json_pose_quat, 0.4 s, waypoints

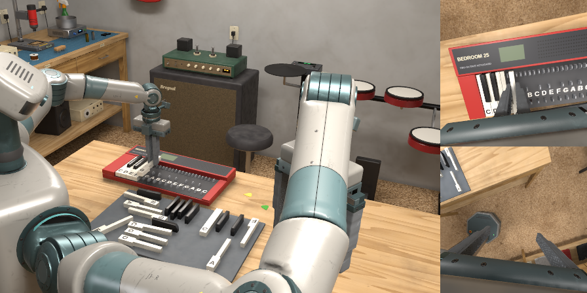R 387 -479 1272, 0 0 -100, 0 -100 0, 128. L 676 496 927, 0 0 -100, 44 -90 0, 11. Base. Camera -162 -900 1776, 57 69 -44, 78 -63 2
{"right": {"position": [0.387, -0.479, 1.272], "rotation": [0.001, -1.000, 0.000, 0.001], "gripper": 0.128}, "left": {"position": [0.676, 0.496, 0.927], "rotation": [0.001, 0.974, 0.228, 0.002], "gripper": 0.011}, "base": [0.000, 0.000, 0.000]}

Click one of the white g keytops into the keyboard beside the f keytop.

{"right": {"position": [0.387, -0.479, 1.273]}, "left": {"position": [0.676, 0.497, 0.918], "gripper": 0.000}}
